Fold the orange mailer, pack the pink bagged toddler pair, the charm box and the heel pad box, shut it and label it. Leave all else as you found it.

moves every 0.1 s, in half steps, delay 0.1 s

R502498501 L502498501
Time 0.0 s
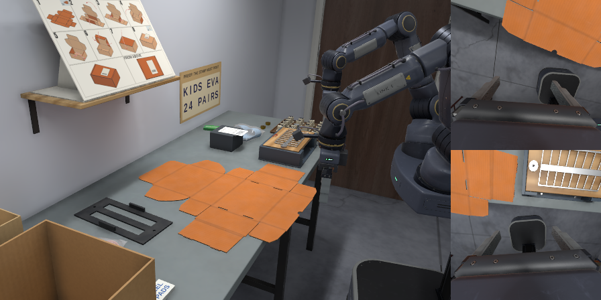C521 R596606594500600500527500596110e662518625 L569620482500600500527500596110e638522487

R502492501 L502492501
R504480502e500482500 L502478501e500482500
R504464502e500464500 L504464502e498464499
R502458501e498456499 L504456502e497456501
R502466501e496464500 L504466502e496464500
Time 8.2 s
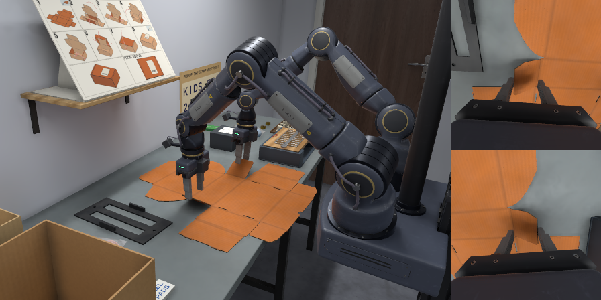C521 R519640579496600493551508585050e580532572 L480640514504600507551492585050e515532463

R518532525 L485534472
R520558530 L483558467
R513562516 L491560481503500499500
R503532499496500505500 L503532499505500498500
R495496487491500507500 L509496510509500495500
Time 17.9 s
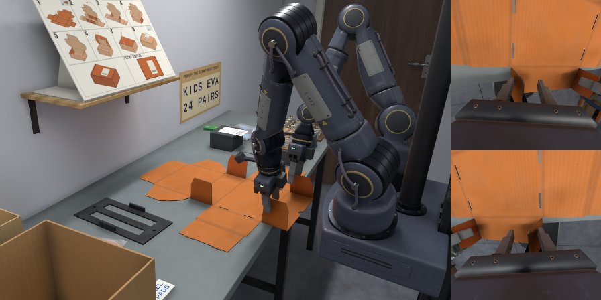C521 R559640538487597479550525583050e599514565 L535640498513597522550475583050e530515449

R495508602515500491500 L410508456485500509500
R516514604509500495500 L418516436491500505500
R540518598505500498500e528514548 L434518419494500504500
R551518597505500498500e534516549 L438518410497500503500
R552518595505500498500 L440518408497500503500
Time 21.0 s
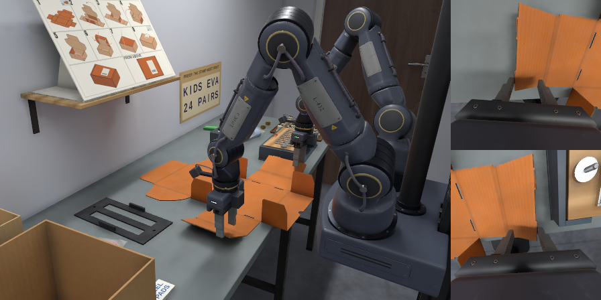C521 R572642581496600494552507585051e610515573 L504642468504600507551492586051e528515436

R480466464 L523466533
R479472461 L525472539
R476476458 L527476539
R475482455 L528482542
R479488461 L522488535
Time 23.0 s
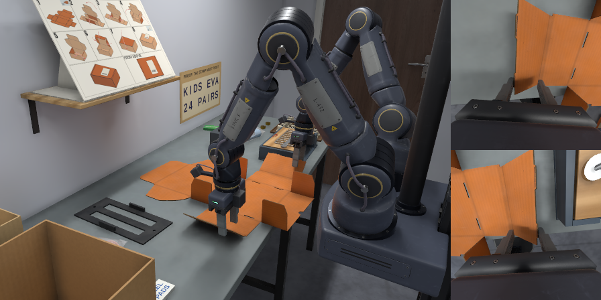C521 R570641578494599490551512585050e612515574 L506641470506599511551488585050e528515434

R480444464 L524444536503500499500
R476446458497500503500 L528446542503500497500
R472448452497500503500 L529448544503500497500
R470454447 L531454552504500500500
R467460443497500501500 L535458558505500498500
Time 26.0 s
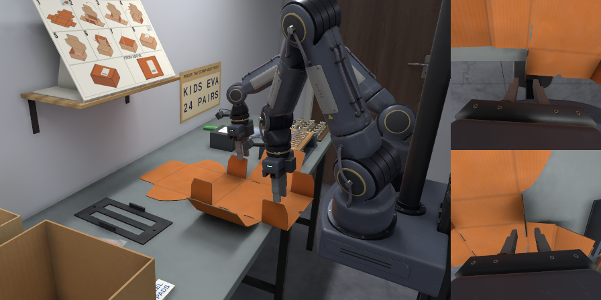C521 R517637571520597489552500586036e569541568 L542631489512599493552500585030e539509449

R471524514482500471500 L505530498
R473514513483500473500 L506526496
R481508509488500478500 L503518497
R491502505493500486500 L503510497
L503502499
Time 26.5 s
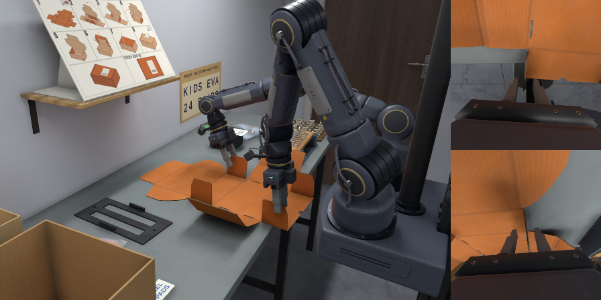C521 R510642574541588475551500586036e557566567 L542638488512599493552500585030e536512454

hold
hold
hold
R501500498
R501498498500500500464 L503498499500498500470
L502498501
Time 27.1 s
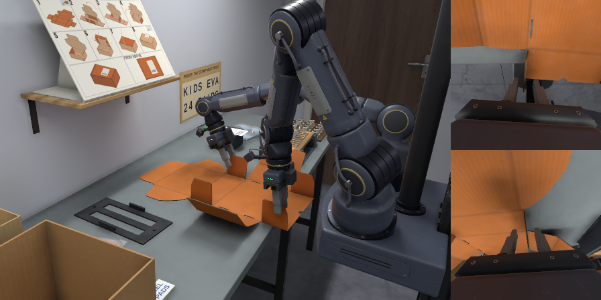C521 R510642575543586474552500586036e556569566 L542639488512599493552500585030e536512455

hold
hold
L503500499
hold
hold
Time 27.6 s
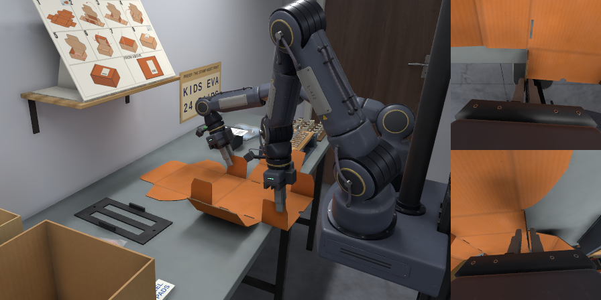C521 R510642575543586474551500586010e556570566 L543639488512599493551500586003e536512455

hold
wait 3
R504498500 L504500500
hold
hold
hold
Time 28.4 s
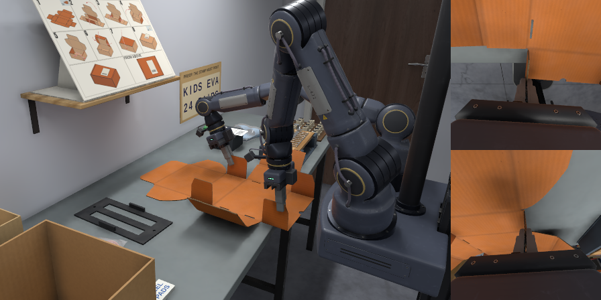C521 R510642575543586474551500586002e556569566 L543639488512599493551500586002e536512455

L492492503500500500507
L483486510
R503498497 L471480518
L461478525
L453480530503498503507
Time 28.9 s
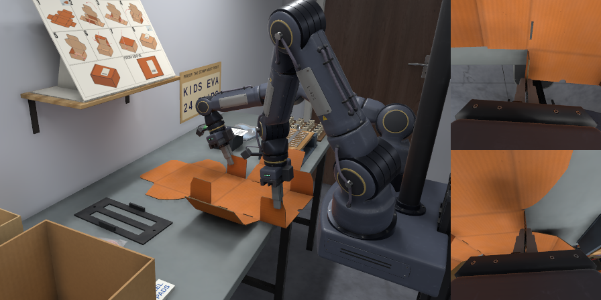C521 R510642575543587475552499585002e556568566 L539636490513599491552501585003e535512453

L446486536
L445496538
L445504538
L445514538506498502500
L450522533
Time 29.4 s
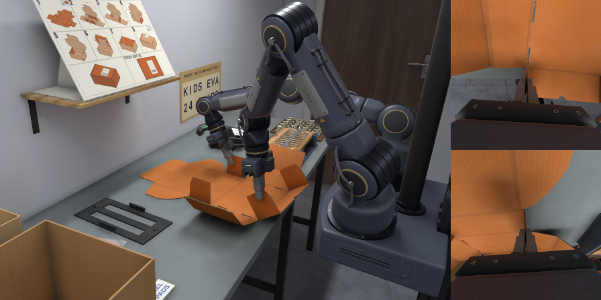C521 R510642575543587475552499585002e556568566 L525635498513599491552501585004e530516457

L456528529
L461534525
L473532519
L483528515
L490520509
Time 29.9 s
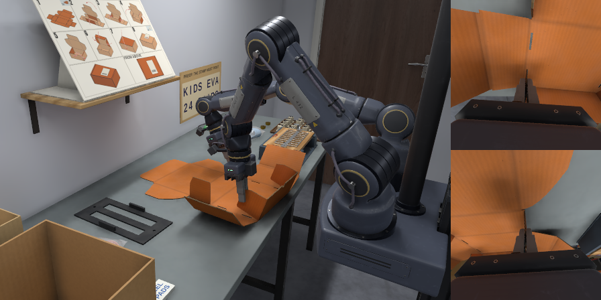C521 R510642575543587475552499585002e556568566 L516641504512599492552500585003e524522462

hold
hold
hold
R508492492504498510500
R513486488512498522500
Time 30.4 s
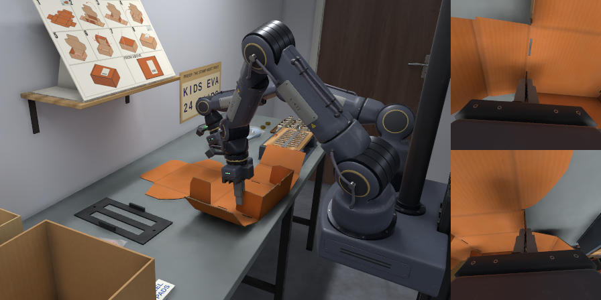C521 R510642575543587475552499585002e556568567 L515644505512599493552500586003e523524463

R519482486516498530500 L502500501
R519482486517498533500
R519482484519498534500
R521484485519498534500
R522486483519498534500
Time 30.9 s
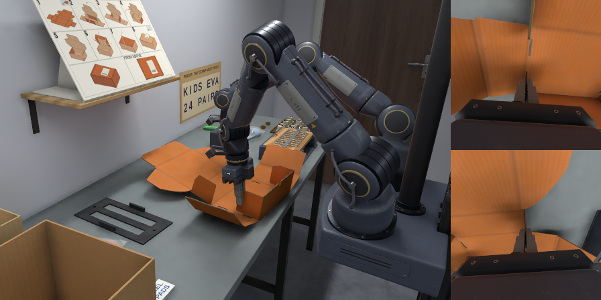C521 R514638573515599492552499585002e572535566 L515644505512599493552500586003e523524463

R522488483519498534500
R522490483519498534500
R521492485519498532500
R524494484519498534500
R524496484519496534500
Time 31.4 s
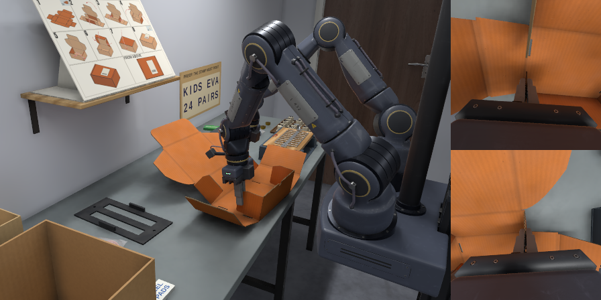C521 R519635570487599509553499585002e582522560 L515644505512599493552500586003e523524463

R524500484519496532500
R525504480519498532500
R526508478516498528500
R526510478516498528500
R525512480517498527500
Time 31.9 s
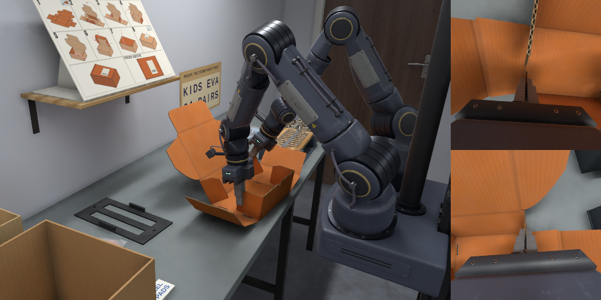C521 R524634566455585527552501585002e579515526 L515644505512599493552500586003e523524463

R525514482518498529500
R521516485518498529500
R519518486518498529500
R515518489517498527500
R515516491515498526500e484612435
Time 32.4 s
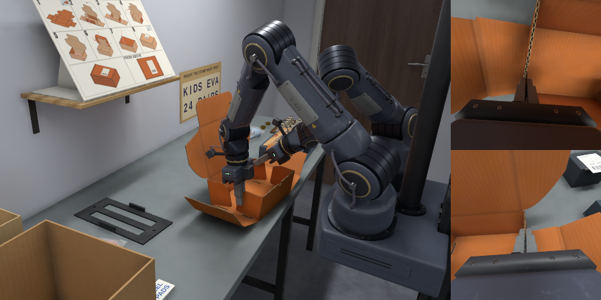C521 R530636562433562541552500585002e569541487 L515644505512599493552500586003e523524463

R509512495507498514500e492568466
Re496526490
hold
hold
L501500503500500500521
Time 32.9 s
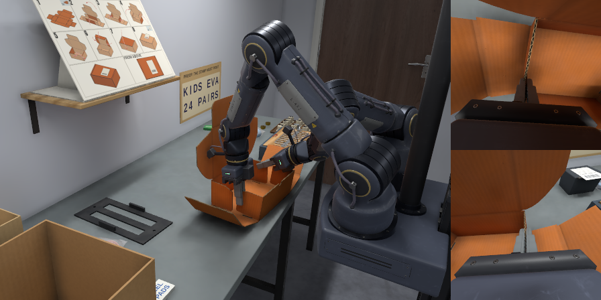C521 R532637561426550545552500586002e568556477 L515644505512599493552500586003e523524464

hold
hold
L501498503
hold
hold
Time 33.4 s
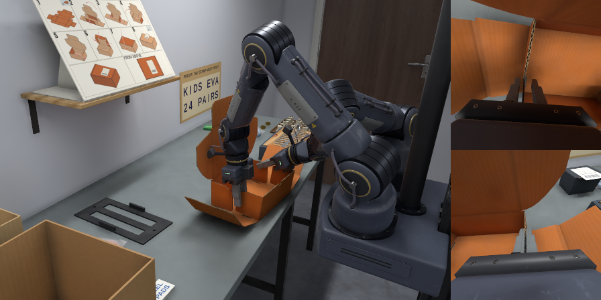C521 R532637561426550545552500586002e568556477 L515644505512599493552500585024e523524464

hold
L500486500503500503500
L496468500504500506500
L492442499506502511500
L484420496510504517500
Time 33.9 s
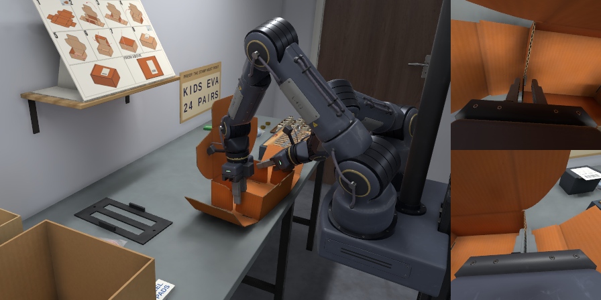C521 R532637561426550545552500586002e568556477 L514640505510599495552500586024e524521462

L464426477513504521500
L442448452515502521500
L429468436514502519500
L428476434513500516500
L426480428513500516500
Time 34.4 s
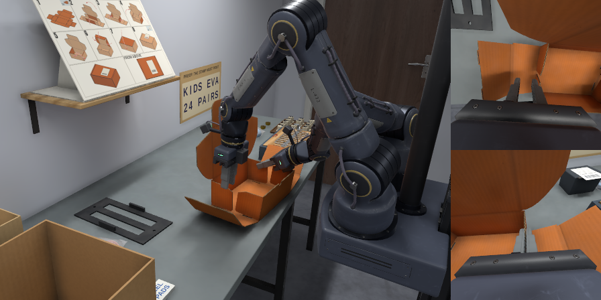C521 R532637561426550545552500586002e567556477 L502625496492599507554498584024e534511445

L428484427514500514500
L434492425509500510500
L442502424504500506500
L461532443
L479560467502500501500
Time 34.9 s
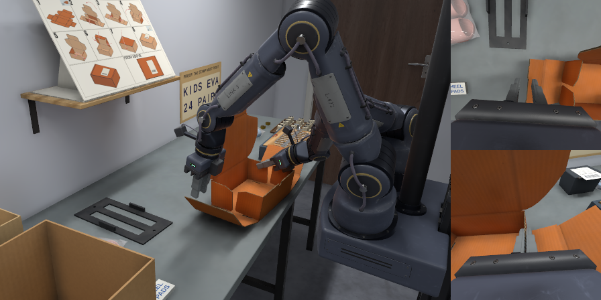C521 R532637561426550545552500586002e567556477 L483622476482597516555496584024e536511430

L495562487
L503544499
L505520504500500500500
hold
hold
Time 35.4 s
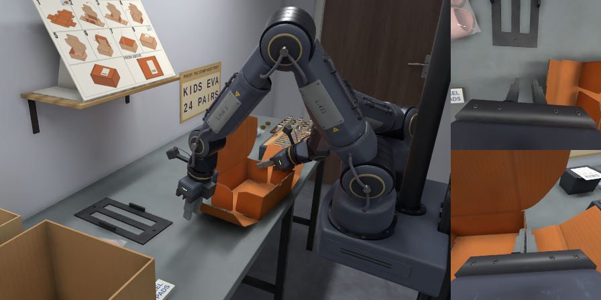C521 R532637561426550545552500586002e568556477 L480635472482597517555495584024e528516431

L504498502
hold
L506498507502500501516
L513496521503502497500
L523486538509502495540
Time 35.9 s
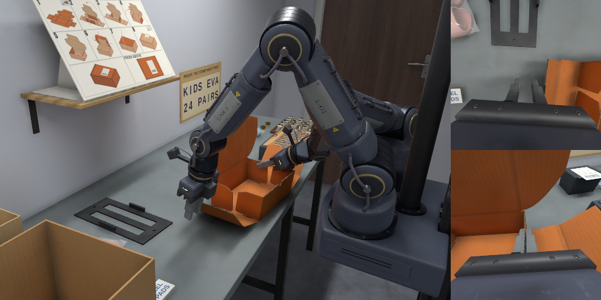C521 R532637561426550545552500586002e568556477 L481635473483597518555494583024e528516431

L532472554515504491540
L539462564518506488540
L542456571517506490531
L547462575514504493500
L550472579509502495500e505496513
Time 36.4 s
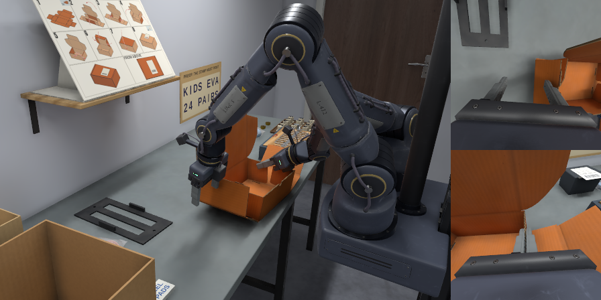C521 R532637561426550545552500585002e567556478 L490626488492595531557478579080e530515429

L550484579505502498500e501496529
L549498574
L544514566
L537530556
L530540543497500501480
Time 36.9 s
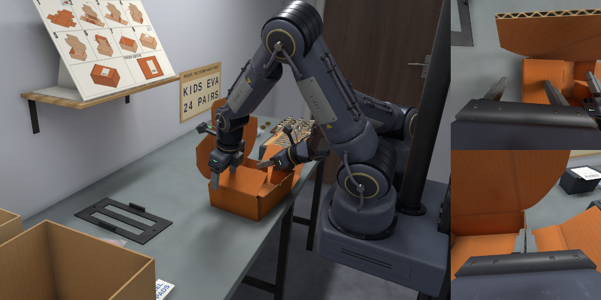C521 R532637561426550545552500586002e568556477 L503627509494594535557475578081e529514441

L524544531494498504500
L518536520492498503500
L511518511e491510522
L504504502e483512489
Le482512480
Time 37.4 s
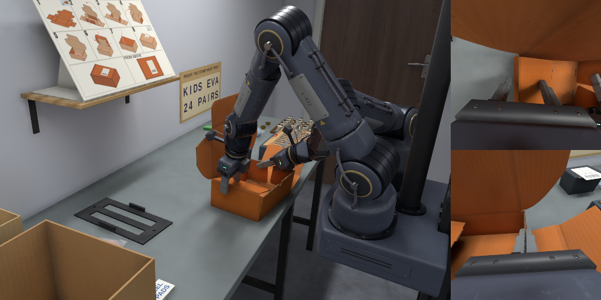C521 R532637561426550545552500586002e568556477 L507634514492595531557479580061e528516452

L503510499494498504493e492508508
L504532500482496512500e514500566
L506534502479494513500e524500583
L504518502486496507500e509504541
Le488510497
